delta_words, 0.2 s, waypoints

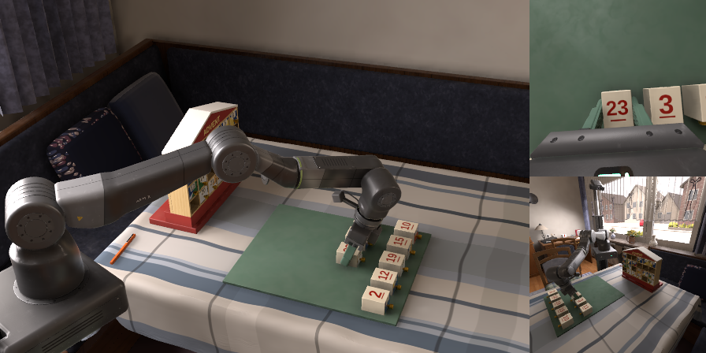R 161 1106 1426, -32 94 13, 40 0 92, 45. Base. Camera 1134, -2 52 85, 100 5 0

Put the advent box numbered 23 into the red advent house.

R up 5 close 3 B500500500
